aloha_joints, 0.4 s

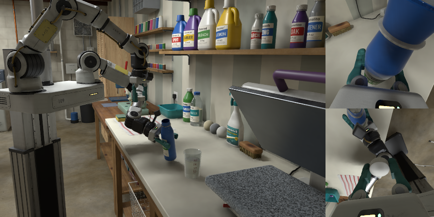R joints -7 35 36 99 -24 55 -109, 412 76 281, 0 0 -100, -31 -95 0, 38. L joints 50 114 60 107 -18 -67 -96, 550 89 109, 93 4 -36, -8 -95 -30, 59. Torso joints 855. Camera 959 -884 464, -41 89 -20, 91 42 0
[0.865, 1.985, 1.042, 1.861, -0.311, -1.164, -1.684, 0.82, -0.127, 0.610, 0.632, 1.719, -0.427, 0.952, -1.903, 0.52, 0.855]

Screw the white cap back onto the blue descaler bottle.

[0.983, 2.095, 0.969, 2.004, -0.452, -1.215, -1.491, 0.68, -0.134, 0.630, 0.624, 1.709, -0.438, 0.944, -1.901, 0.00, 0.856]
